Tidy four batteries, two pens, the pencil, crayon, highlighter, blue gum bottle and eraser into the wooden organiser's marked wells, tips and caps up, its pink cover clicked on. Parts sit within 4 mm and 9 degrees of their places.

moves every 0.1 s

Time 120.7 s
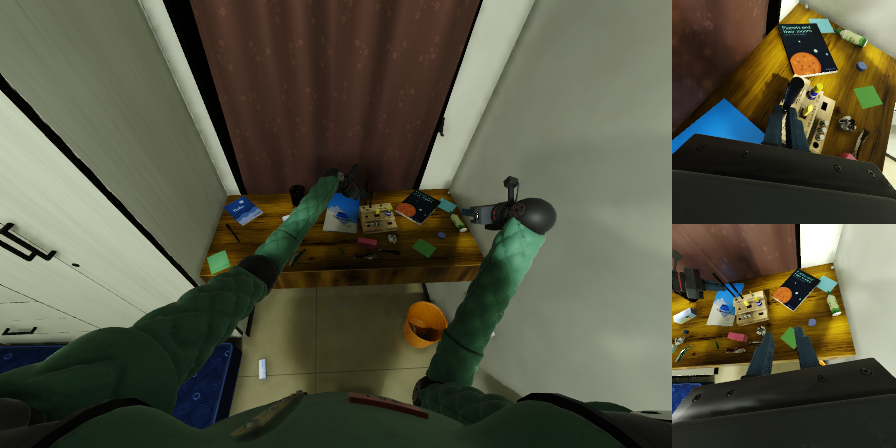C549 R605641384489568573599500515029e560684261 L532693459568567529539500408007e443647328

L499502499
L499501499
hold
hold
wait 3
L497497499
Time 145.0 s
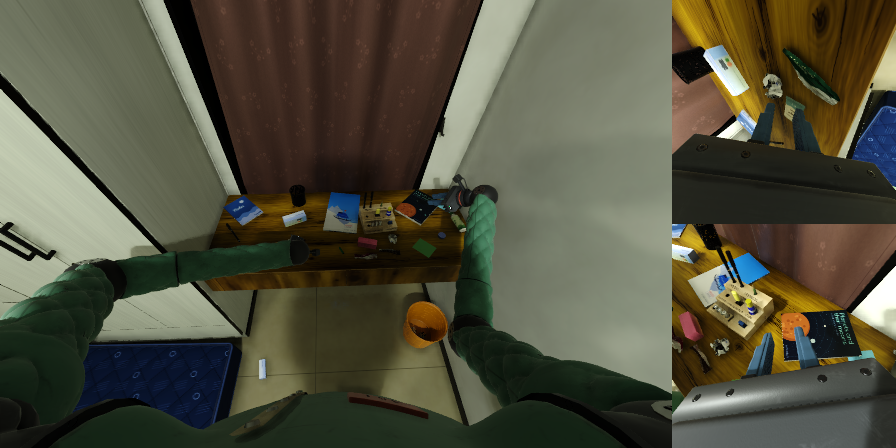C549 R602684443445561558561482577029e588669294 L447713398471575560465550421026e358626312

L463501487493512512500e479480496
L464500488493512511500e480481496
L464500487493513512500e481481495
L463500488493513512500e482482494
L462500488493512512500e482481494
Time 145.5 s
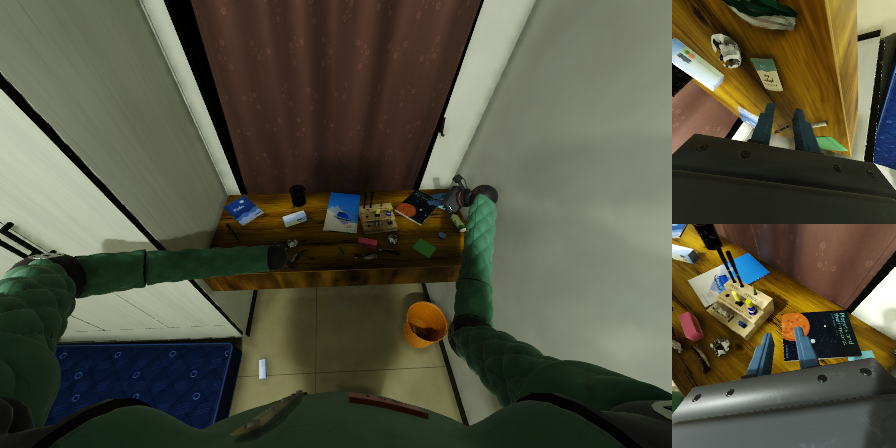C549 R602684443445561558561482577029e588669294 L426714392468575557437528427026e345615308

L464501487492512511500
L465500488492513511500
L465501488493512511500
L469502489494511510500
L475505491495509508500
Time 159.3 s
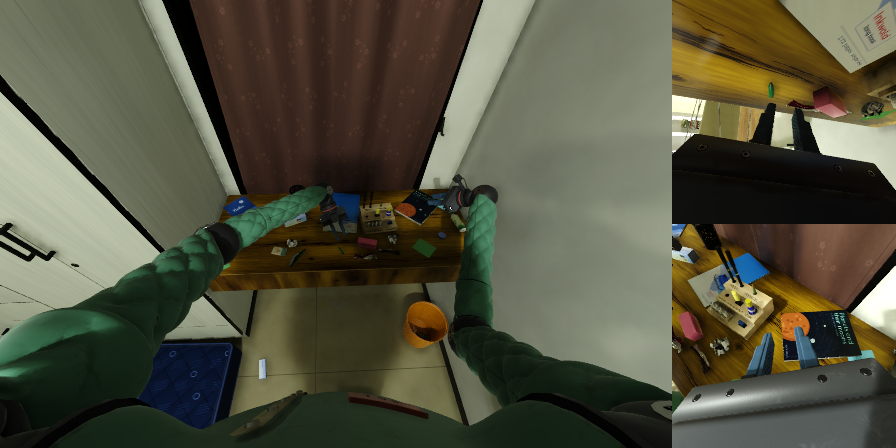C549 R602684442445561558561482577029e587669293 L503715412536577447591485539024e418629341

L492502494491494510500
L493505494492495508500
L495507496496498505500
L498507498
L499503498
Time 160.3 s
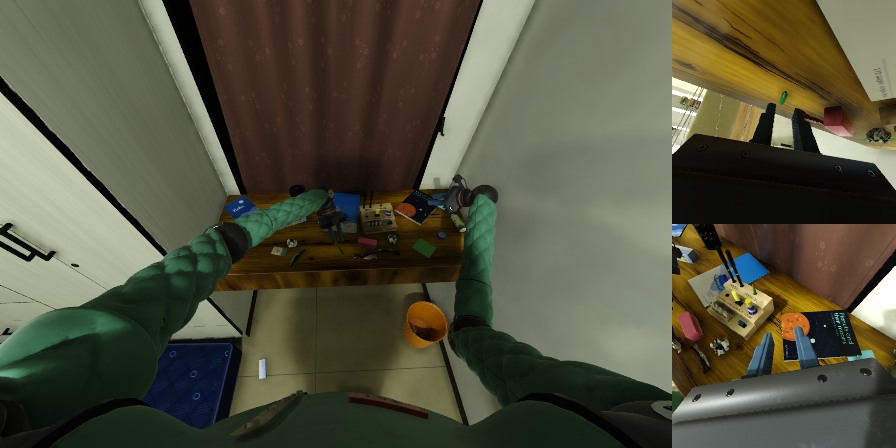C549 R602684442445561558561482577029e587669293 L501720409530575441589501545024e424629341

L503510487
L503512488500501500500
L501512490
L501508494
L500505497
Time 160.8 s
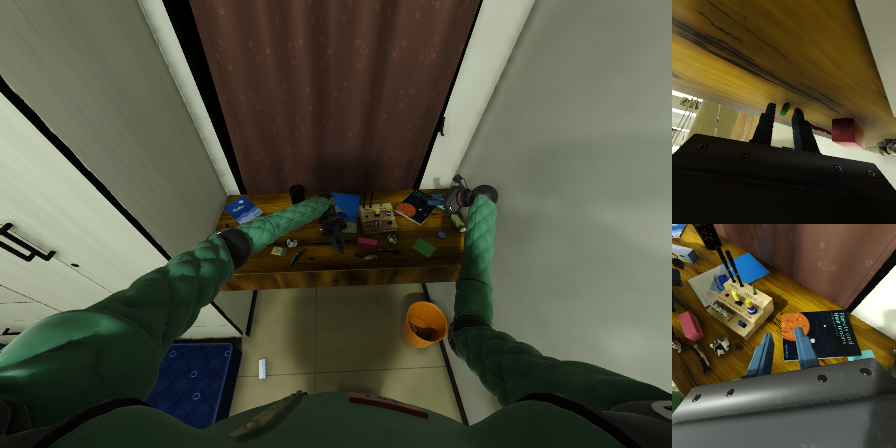C549 R602684442445561558561482577029e587669293 L502726405529575440590501545024e425632339

L499503498
hold
hold
hold
L498500499500500500476
hold
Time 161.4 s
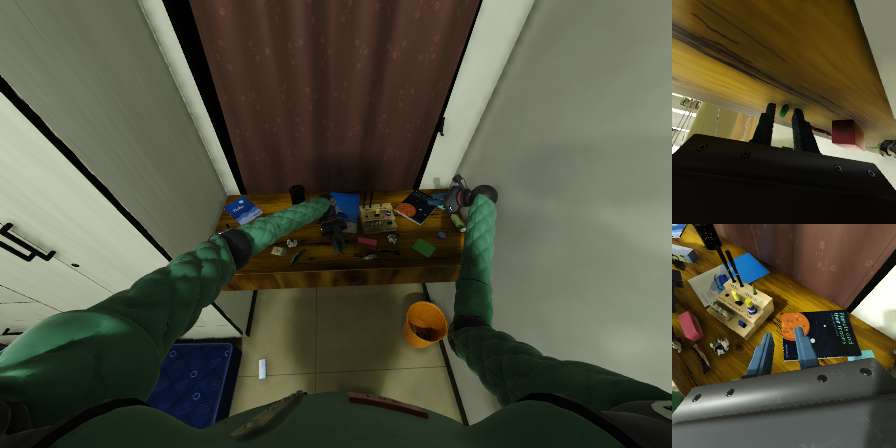C549 R601684443445561558561482577029e587669293 L502727405530574440590500545024e426633339

hold
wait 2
L500500498
hold
hold
L500493498e508494504
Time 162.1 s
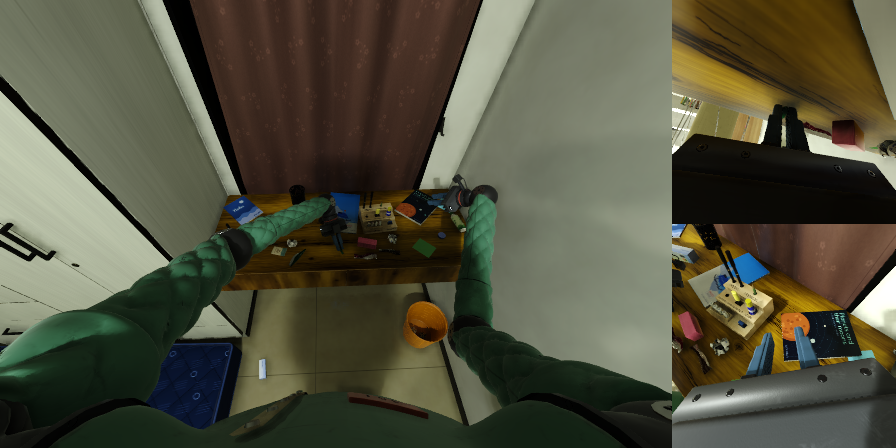C549 R602684443445561558561482577029e587669293 L502727406529574440590501544007e426633339

L500484498
L498472499
L499464498
L500460499501500500500
L501459501502500500500
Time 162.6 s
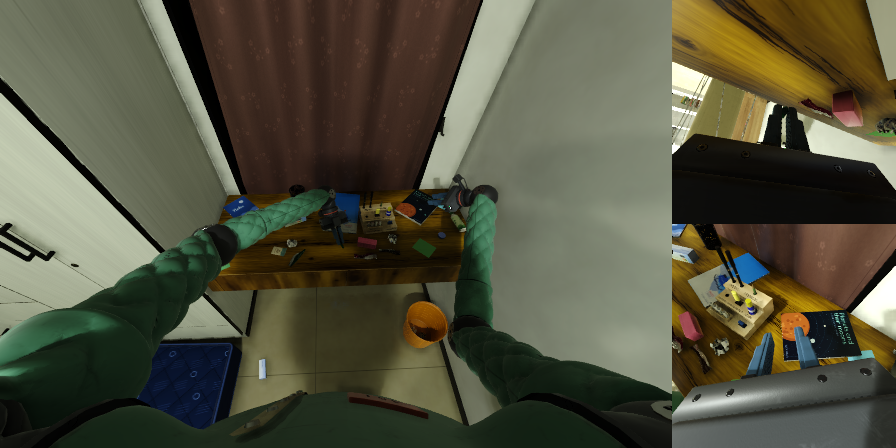C549 R602684442445561558561482577029e587669293 L502715405529575441590500545008e415629340

L505467506507500500500e495485509
L510477511513501501500
L512488515517502502500
L513496515518502502500
L513498515519501503500
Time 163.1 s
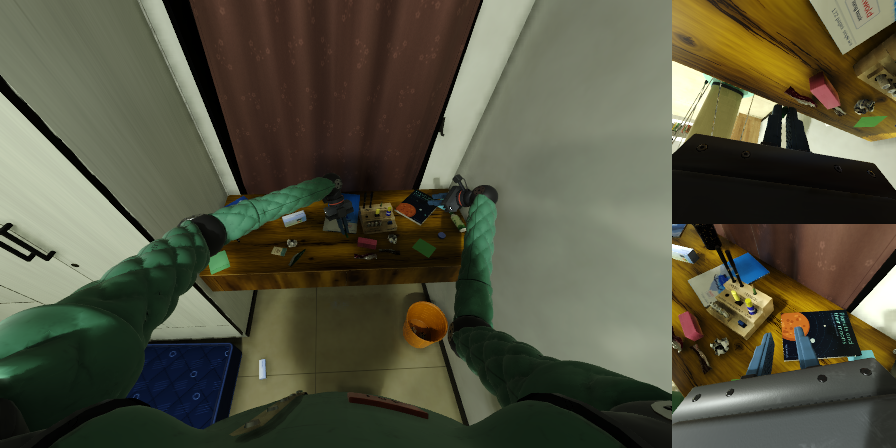C549 R602684442445561558561482577029e587669293 L508703412526588460591492542008e410623343

L512498516519501503500
L511498516519502503500
L512498515518502504500
L513498516518503504500e513492508
L512497516518503504500e514492508
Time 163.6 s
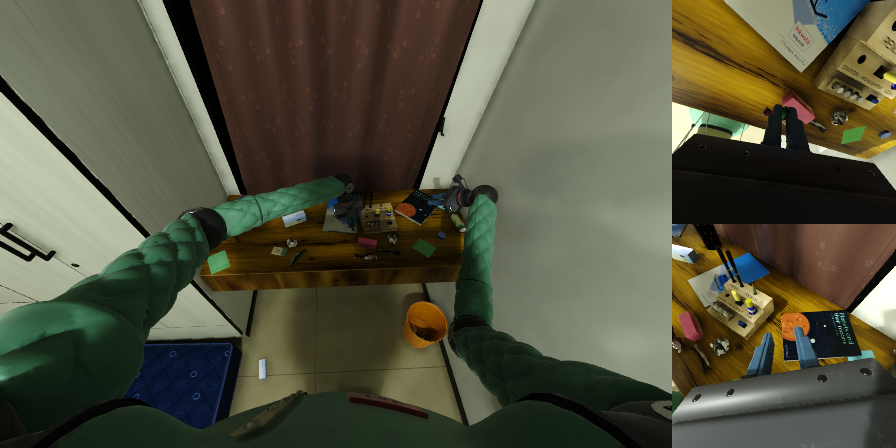C549 R602684442445561558561482577029e587669293 L515703421518598491593486534008e411618346

L512497516518502505500e515494506
L512497515518502505500e517495506
L511497515518502505500
L511495516517502505500
L511496515517502506500
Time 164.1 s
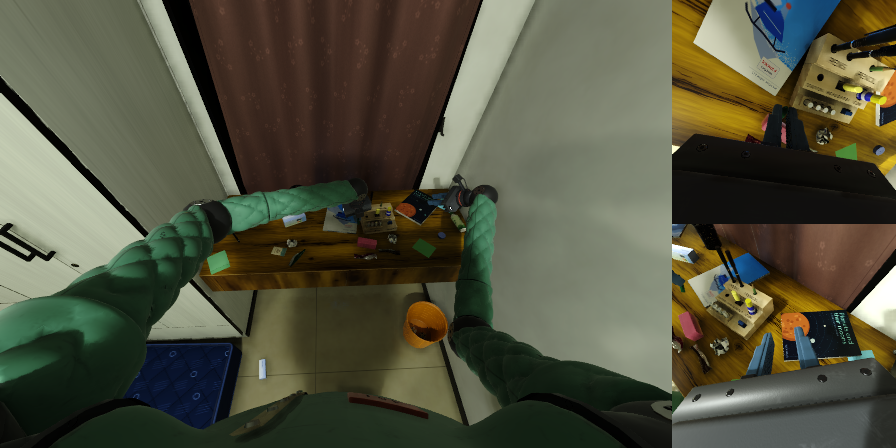C549 R602684442445561558561482577029e587669293 L522702430509597523596485525008e415615349

L512496515518502507500
L512496515517502507500
L512495515517502507500e527497505
L511494515517502508500e528497505
L511494515517502508500e530500503
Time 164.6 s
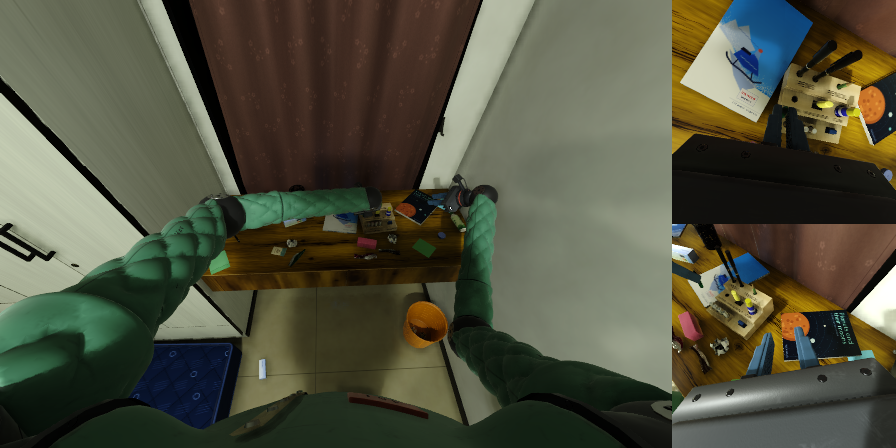C549 R601684442445561558561482577029e586669293 L528701439499586550598490518008e425613351

L511496514517501508500e532502501
L510498514516501508500e534504499
L509506510513501506500e533508497
L507513507510501504500
L502518503505500502500
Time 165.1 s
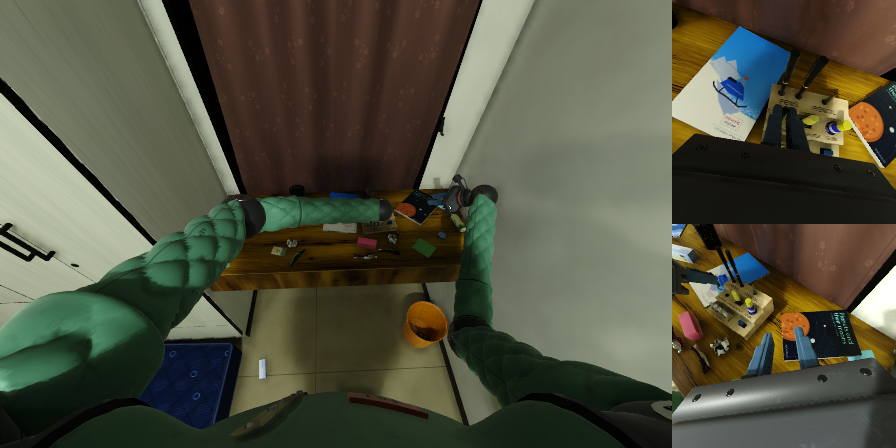C549 R601684442445561558561482577029e586669293 L534703447490568573599500514008e437614351

L499517500
L498512498500500500500
L499506498
L499504498
L499503498
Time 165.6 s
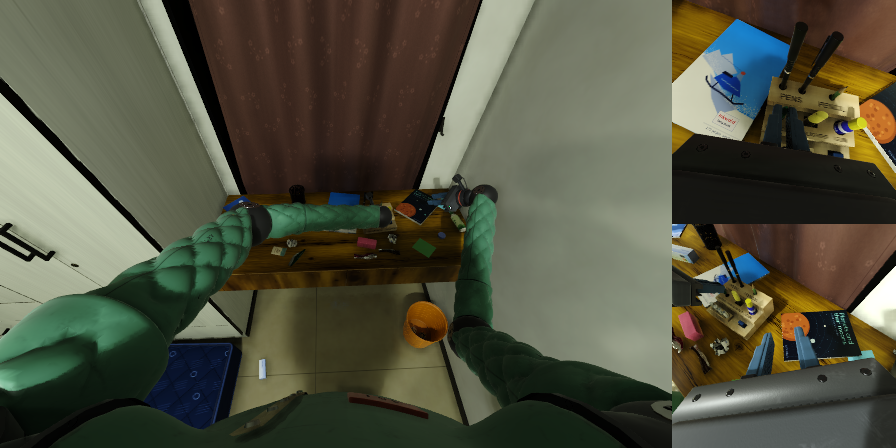C549 R601684442445561558561482577029e586669293 L534709447490567574599500514008e440618349

hold
hold
hold
L499500500501500501500
L499503501
L499504500
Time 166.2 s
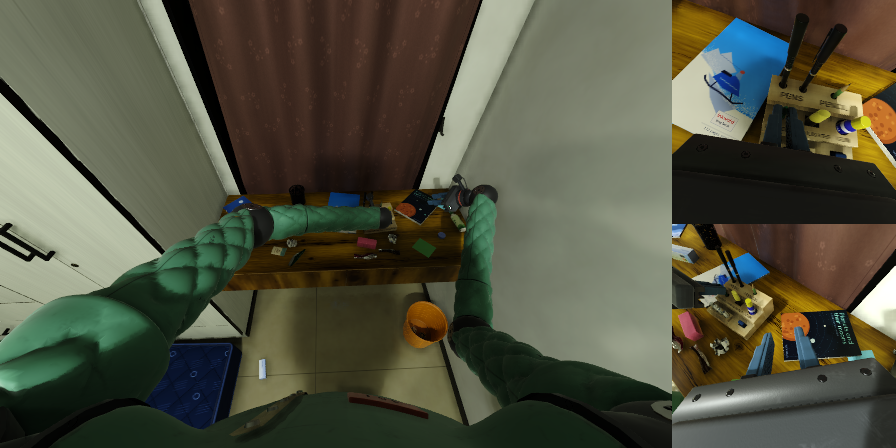C549 R601684442445561558561482577029e586669293 L535711447489566574599501514008e442619348

L498504499501500500500
L499504499e514502497
L499503499
L499500499
hold
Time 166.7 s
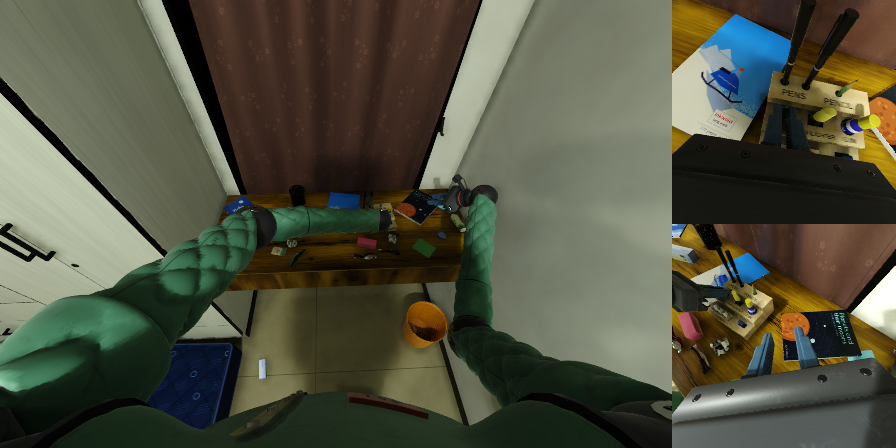C549 R601684442445561558561482577029e586669293 L534714447489566575599501514008e443620348

hold
L500498499
hold
L499500499
L499502499
L499503498
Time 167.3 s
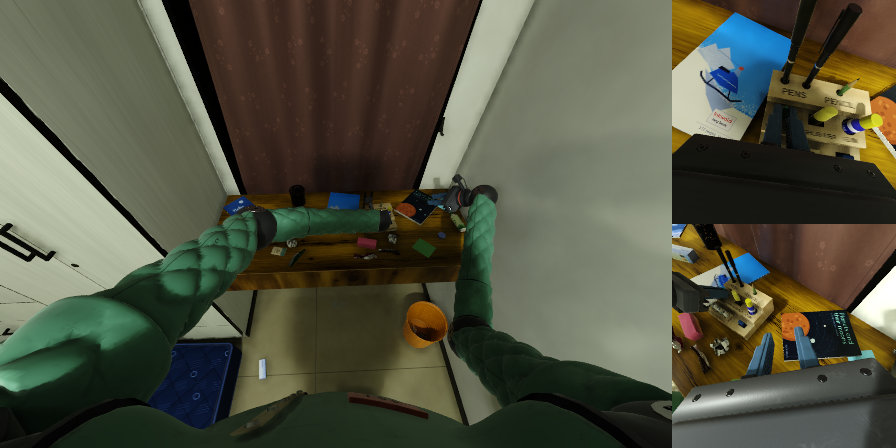C549 R601684442445561558561482577029e586669293 L534715447489566575599501514008e443620347

L499503498500500500510
L499501499500500500508
L499500499
hold
L499499498
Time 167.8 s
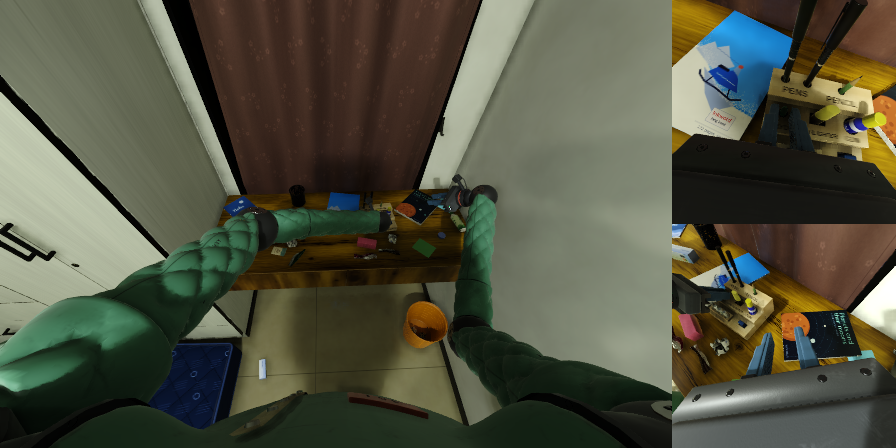C549 R601684443445561558561482577029e586669293 L534716448489566575599501514016e444621347

L500494494
L500488490
L501478486499500499500
L500473484498499496500e488492505
L499481486496497491500e487496502
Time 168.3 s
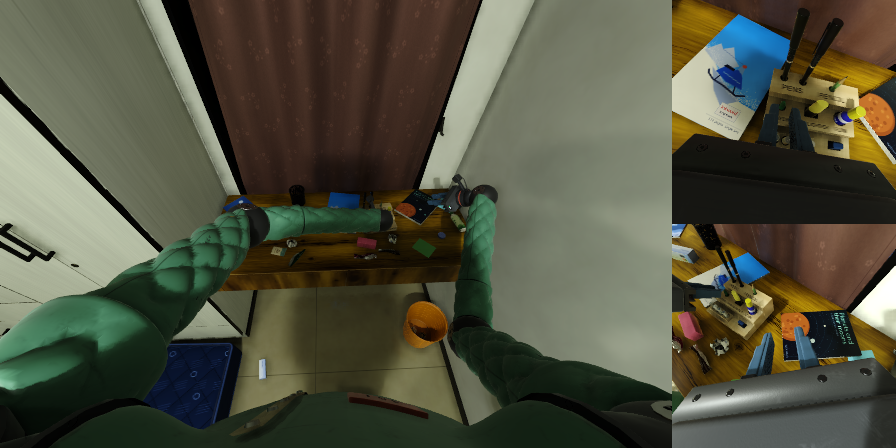C549 R601684442445561558561482577029e586669293 L535710443490567574599500514016e437618349

L498493489494496486500e487505497
L498500490493495484500e487510494
L497500490492495483530e487510494
L498500490491495484500e488510493
L497500490491494484500e490510493
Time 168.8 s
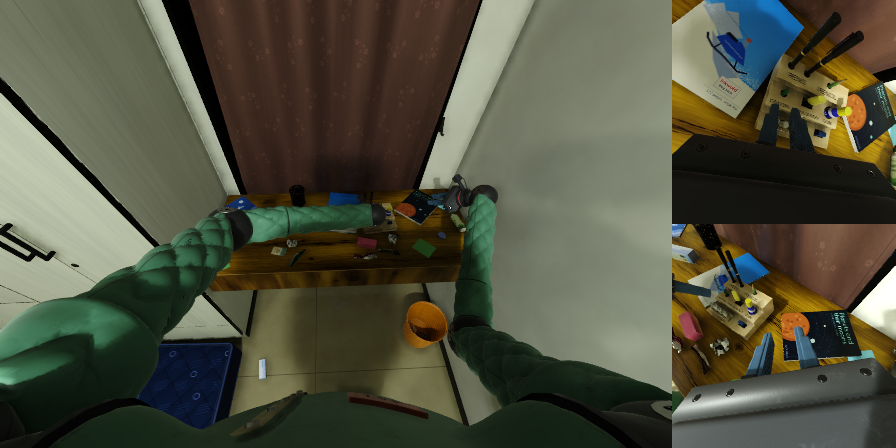C549 R601684443445561558561482577029e586669293 L534707437504577563593474525019e426621347

L498500489491494485500
L497500490490494485500
L498501490489494486500
L498500490489494486500
L498499490489494486500
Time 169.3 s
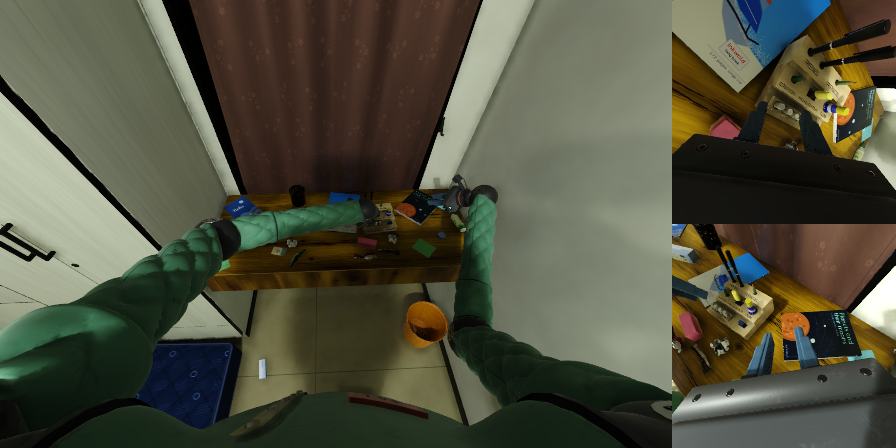C549 R601684443445561558561482577029e586669293 L534708433519584550581458541046e418627342

L497500489489493487500e496507495
L497499490488493488500
L498499489487493488500
L498499489487493489500
L497499489487493489500
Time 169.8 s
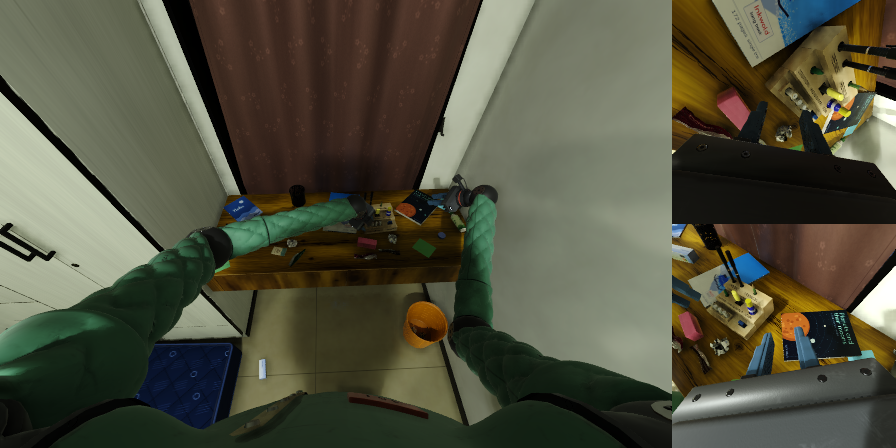C549 R602684443445561558561482577029e587669293 L533709427534588532561453563046e412631338

L497499490487493489500
L497499490486493490500
L497498489485493491500e504506497
L498499489485493491500e504505497
L498499489485493491500
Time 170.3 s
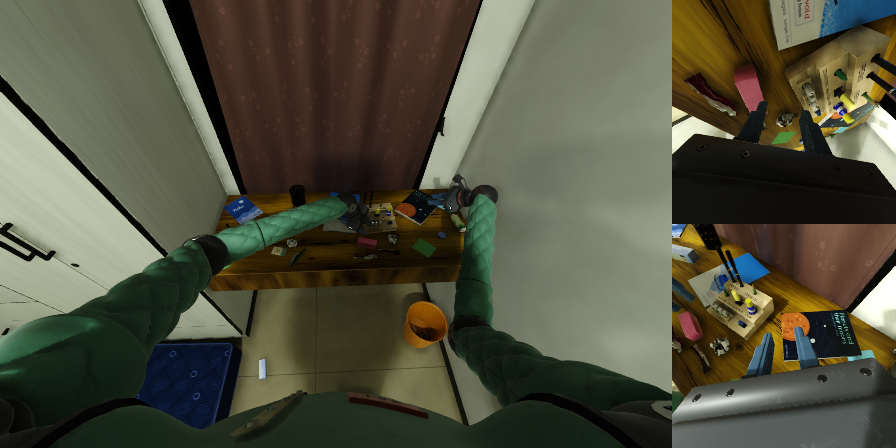C549 R602684443445561558561482577029e587669293 L532709422547587515543463582046e410634335

L497498488484493492500
L496497489484494493500
L497498489484494493500
L497499489483494494500
L497499490484494495500
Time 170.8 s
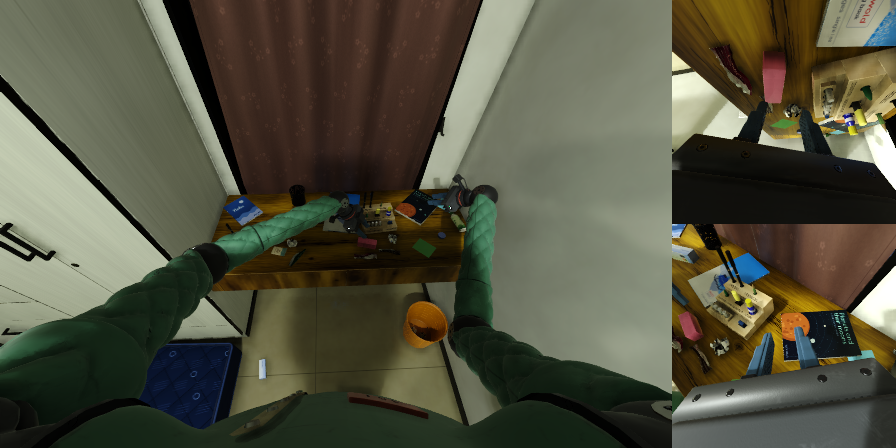C549 R602684443445561558561482577029e587669293 L531709416558581495529485595046e410639331

L497501491486495496500
L498504492489496497500
L498505496494498498500
L499506498
L499504499500500500500
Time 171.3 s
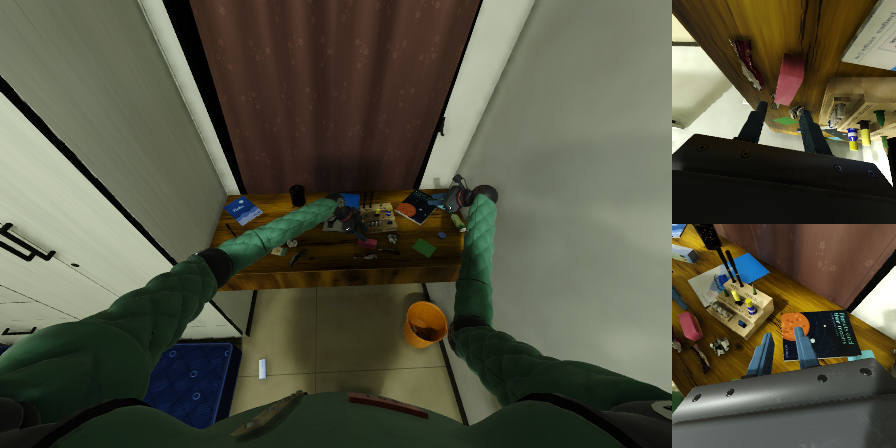C549 R602684443445561558561482577029e587669293 L530712413562577486523500597046e412642329

hold
hold
hold
L503502497
L508507496
L509511496e519501503
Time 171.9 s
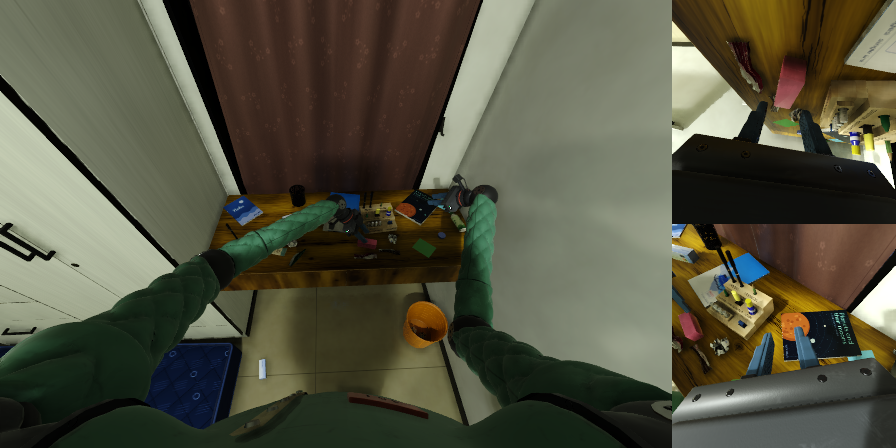C549 R602684443445561558561482577029e587669293 L532714413562577485523500597046e414643329

L507513497
L503512498500499500500
L501511498
L500509499
L501507498
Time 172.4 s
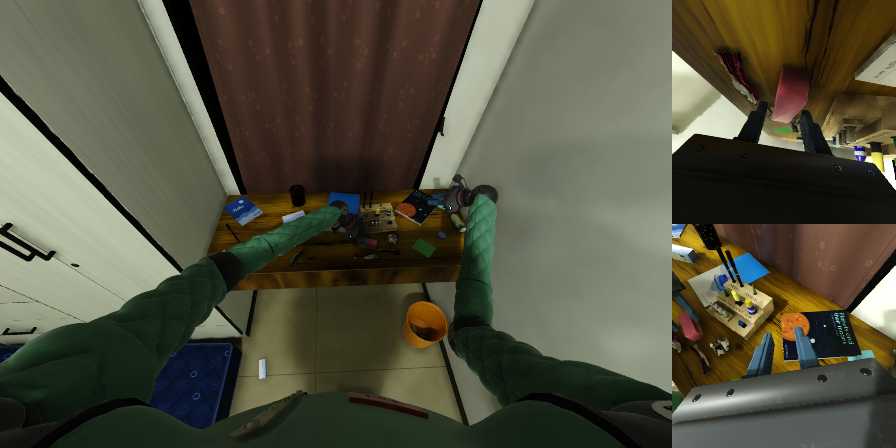C549 R601684443445561558561482577029e587669293 L534721412562577486522500598046e418644328

L500503499
hold
hold
L499498499500500500460
L499498499500500500460
L499498499500500500460
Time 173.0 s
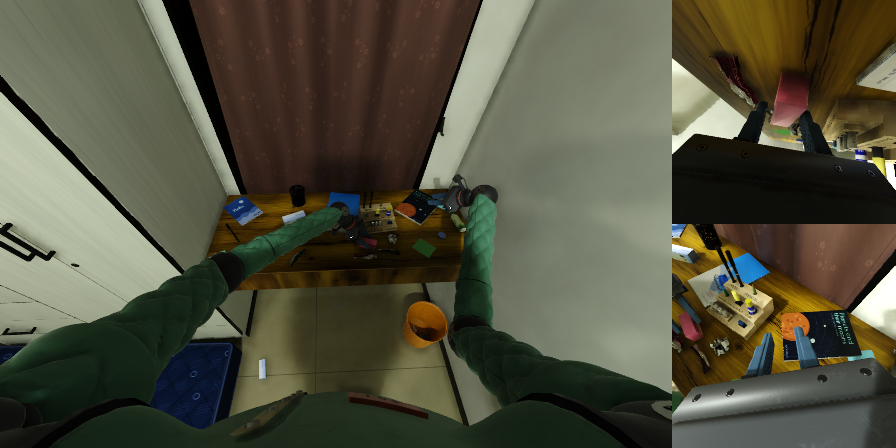C549 R602684443445561558561482577029e587669293 L534723412562577486522500598040e419645328

L499498499500500500460
hold
hold
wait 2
L499491499
L500482499
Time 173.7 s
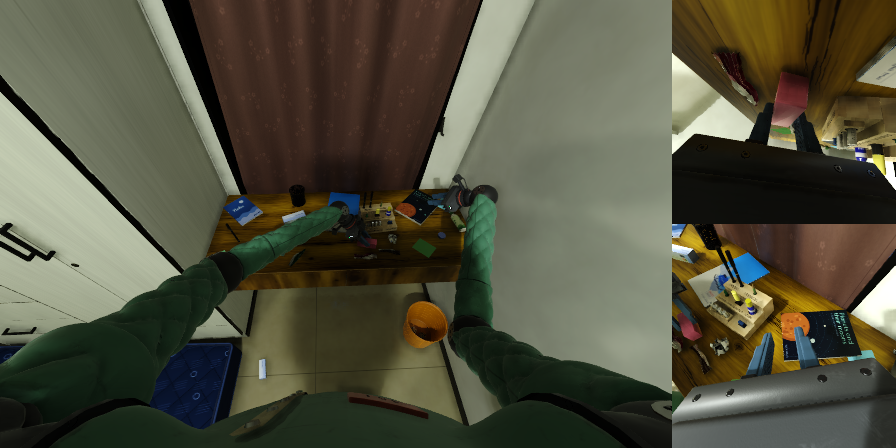C549 R601684443445561558561482577029e587669293 L534721412562577486522501598029e419644328

L499471499
L499463498e494489509
L500459500e494486511
L502459505500498500500e499487511
L508465518500492500500e509487513
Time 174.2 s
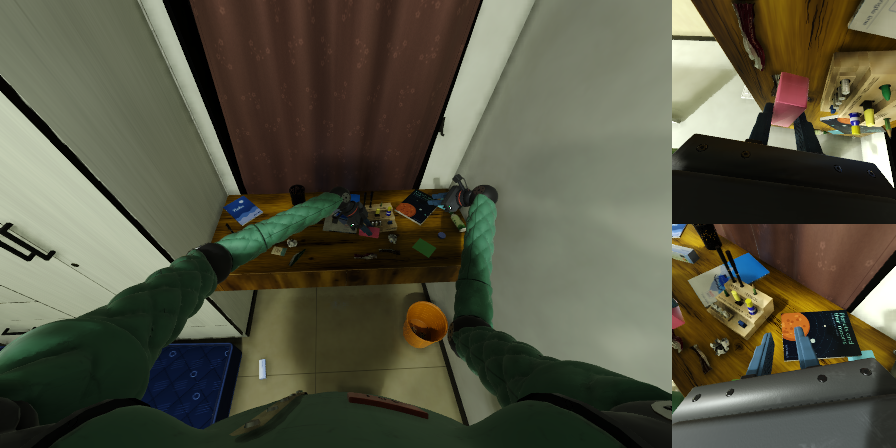C549 R602684443445561558561482577029e587669293 L536701414562577488519500598029e412639332

L513475531500486500500
L517485539500482500500
L517494539501481500500
L513504532501484500500
L509512523501488499500
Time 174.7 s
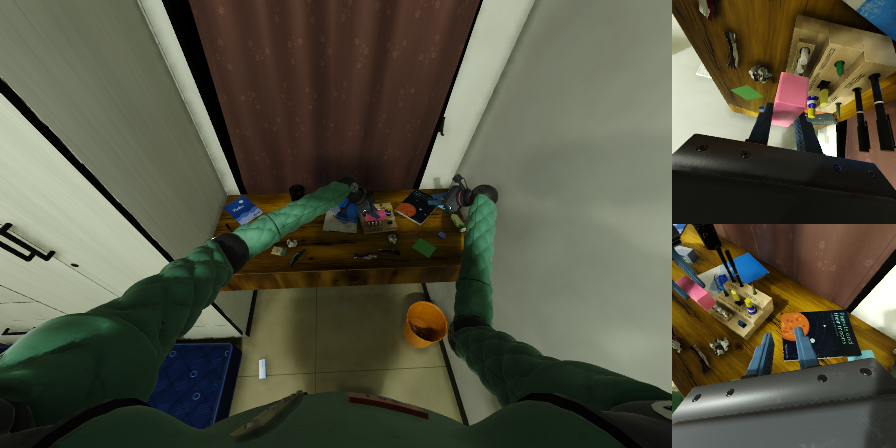C549 R601684443445561558561482577029e586669293 L543698432563577505491501600029e423635337

L504518512
L500519503501498500500
L499513499e517500501
L499508498e514498502
L498504499
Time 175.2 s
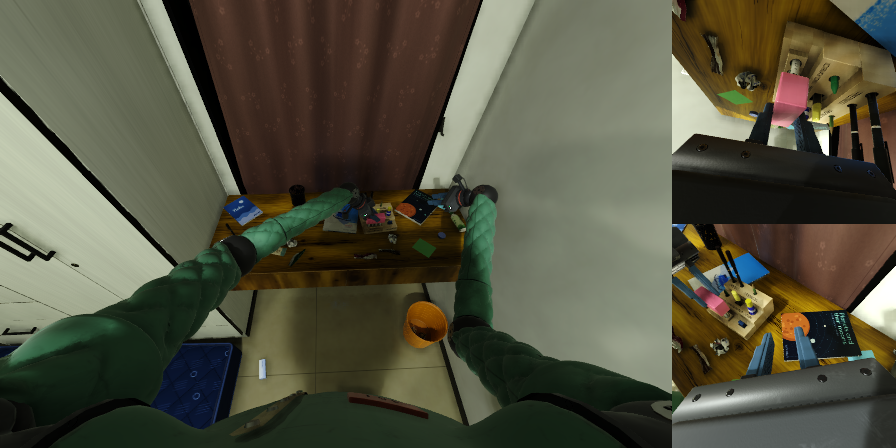C549 R601684442445561558561482577029e586669293 L545707435563577509486500599029e428637336

L499503498
hold
hold
hold
L498503500
L498508500500499500500
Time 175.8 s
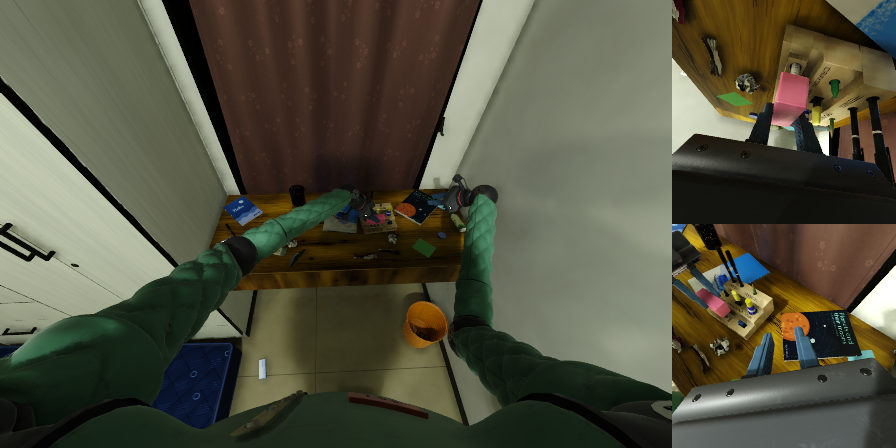C549 R601684443445561558561482577029e586669293 L544708436563577509486500599029e429637336

L499511499
L499511499
L499509499
L499504499
L499501499
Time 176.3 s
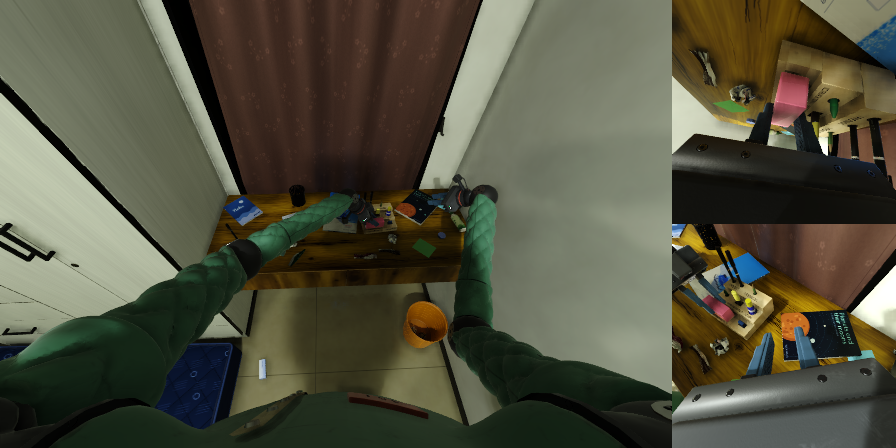C549 R601684442445561558561482577029e586669293 L544714436563577509485500599029e432639334

hold
hold
hold
L498500498
L499502498
L499504499
